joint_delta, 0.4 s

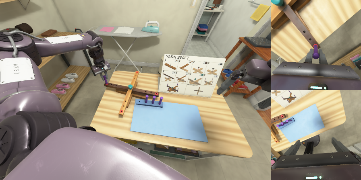R joints -32 146 55 103 -83 44 147, 453 -188 376, 0 0 -100, 0 -100 0, 110. L joints 118 67 -133 81 -75 13 -16, 479 491 137, 0 0 -100, -89 46 0, 19. Torso joints 776. Base. Head 28 51. Camera 123 38 641, 56 30 -78, 47 -88 0

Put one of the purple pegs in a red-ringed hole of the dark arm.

L494498500497506500500481 B500500500
